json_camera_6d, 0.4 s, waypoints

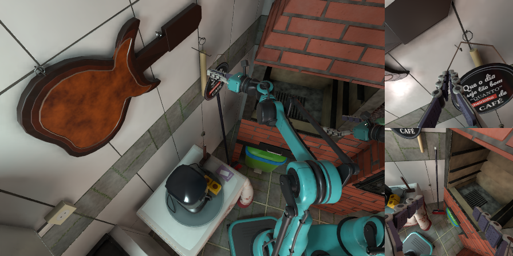R 652 -22 994, -40 -23 89, 86 -42 28, 116. L 86 -247 955, -76 -42 50, 65 -49 58, 2. Camera 2293, -7 -50 -86
{"right": {"position": [0.652, -0.022, 0.994], "rotation": [-0.313, -0.878, -0.362, 0.863, -0.422, 0.278], "gripper": 0.116}, "left": {"position": [0.086, -0.247, 0.955], "rotation": [-0.002, -0.764, -0.646, 0.651, -0.491, 0.579], "gripper": 0.002}}

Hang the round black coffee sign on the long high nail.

{"right": {"position": [0.652, -0.022, 0.993], "rotation": [-0.314, -0.878, -0.363, 0.863, -0.423, 0.277], "gripper": 0.116}, "left": {"position": [0.056, -0.268, 0.970], "rotation": [-0.008, -0.771, -0.636, 0.648, -0.489, 0.585], "gripper": 0.000}}
